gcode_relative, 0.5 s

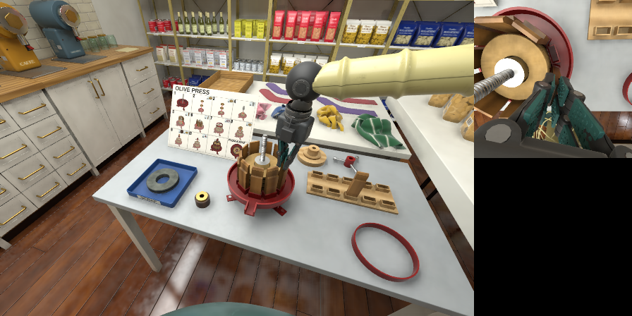R 601 -46 970, 1 3 -100, -43 -90 -3, 8. Head 11 40. Camera 134 16 1353, 75 14 -64, 19 -98 0

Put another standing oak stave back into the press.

G91 G1 X0.0 Y0.9 Z-9.2 A0.0 B0.0 C0.0 S0.0
